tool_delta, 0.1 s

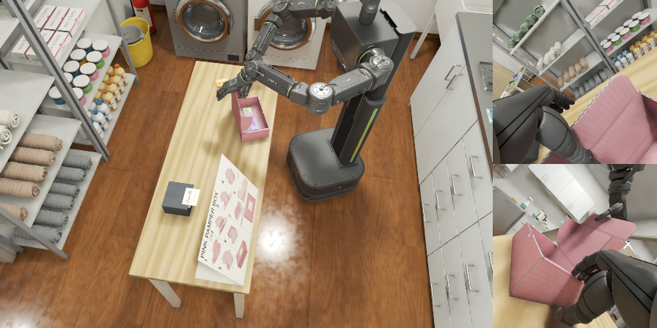R 7 1393 1251, -19 79 -59, -23 -62 -75, 52, tips 13 8 105, 18 71 105, 3 73 106, -10 71 102, -23 73 92. L -62 1228 1097, -6 100 0, 100 6 4, 81, tips 13 11 103, 18 -89 104, 3 -90 105, -11 -90 102, -23 -88 86. Base. Camera 1448, 1 86 52, 100 -1 0

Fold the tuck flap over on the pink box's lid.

R500493510504501501485t500500500i500492500m500485500r500500500l500500500 L501505505500500500500t500500500i500500500m500499500r500500500l500500500 B500500500
